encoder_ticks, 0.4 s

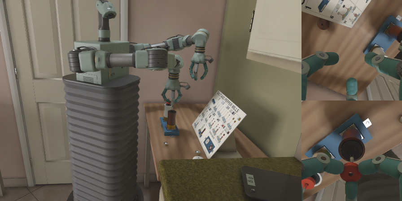R joints 96 -9 -100 90 -112 94 15, 390 146 186, 0 0 -100, -57 -82 0, 24, tips 0 -21 132, 17 9 132, -17 9 132. L joints 105 52 -89 100 -124 126 -84, 488 305 327, 0 0 -100, 4 -100 0, 44, tips 0 30 146, 26 -15 147, -26 -15 146. Torso joints 438. Base. Camera 764 -981 605, -39 86 -33, 90 42 4
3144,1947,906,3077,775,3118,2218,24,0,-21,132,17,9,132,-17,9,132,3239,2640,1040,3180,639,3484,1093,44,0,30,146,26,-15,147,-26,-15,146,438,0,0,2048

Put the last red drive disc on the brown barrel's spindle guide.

3135,1948,897,3063,772,3110,2208,9,0,-18,130,10,6,128,-10,6,128,3239,2640,1040,3180,639,3484,1093,44,0,30,146,26,-15,146,-26,-15,146,438,0,0,2048
